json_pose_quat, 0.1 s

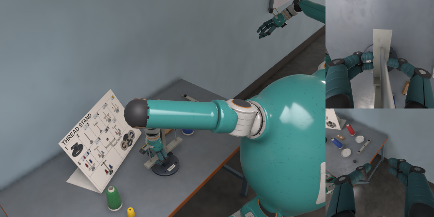R 609 -427 385, 45 55 -71, 78 -63 1, 39, tips 0 -29 145, 12 28 147, -12 28 147. L 337 409 84, 0 -2 -100, 96 29 -1, 24, tips 0 22 129, 12 -19 131, -12 -19 130. Base. Camera -509 783 1088, 71 -36 -61, -48 -87 -5
{"right": {"position": [0.609, -0.427, 0.385], "rotation": [0.161, -0.832, -0.400, -0.348], "gripper": 0.039, "thumb": [0.000, -0.029, 0.145], "index": [0.012, 0.028, 0.147], "middle": [-0.012, 0.028, 0.147]}, "left": {"position": [0.337, 0.409, 0.084], "rotation": [0.008, 0.594, 0.804, -0.010], "gripper": 0.024, "thumb": [0.000, 0.022, 0.129], "index": [0.012, -0.019, 0.131], "middle": [-0.012, -0.019, 0.130]}, "base": [0.000, 0.000, 0.000]}

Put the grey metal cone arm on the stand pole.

{"right": {"position": [0.609, -0.426, 0.383], "rotation": [0.162, -0.833, -0.400, -0.346], "gripper": 0.040}, "left": {"position": [0.334, 0.413, 0.070], "rotation": [0.007, 0.593, 0.805, -0.009], "gripper": 0.009, "thumb": [0.000, 0.005, 0.120], "index": [0.012, -0.004, 0.124], "middle": [-0.012, -0.004, 0.122]}}
